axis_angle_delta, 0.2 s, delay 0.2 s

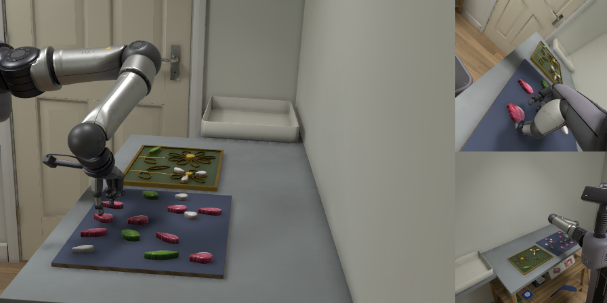R -9 -445 44, 0 0 -100, 99 17 0, 23, tips 12 15 104, 13 64 105, 6 37 62, -8 33 55. Base. Camera -894 -1115 520, 87 38 -30, 42 -91 5

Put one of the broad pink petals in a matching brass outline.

position: 0.0 0.0 -0.4; rotation: -0.76 0.59 0.27 0.4; gripper: 2.4; thumb: 0.0 0.0 0.0; index: 0.0 -0.1 0.0; middle: 0.0 0.1 -0.1; ring: 0.0 0.0 0.0
base: 0.0 0.0 0.0
